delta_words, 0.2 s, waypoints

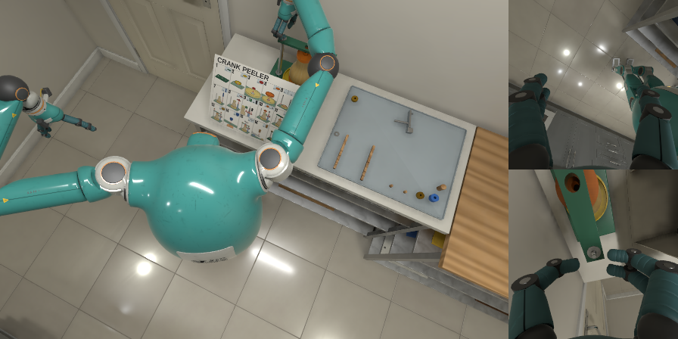R 120 859 821, -1 100 1, -61 0 -79, 35, tips 0 -27 129, 12 26 131, -12 25 131. L -621 855 409, 0 100 0, 100 0 9, 126, tips 0 75 145, 12 -74 147, -12 -74 147. Base. Camera 1131, 0 95 30, 100 0 0

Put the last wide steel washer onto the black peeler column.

R right 21 up 13 near 13 ccw 8 close 1t500500500i500500500m500500500 L right 0
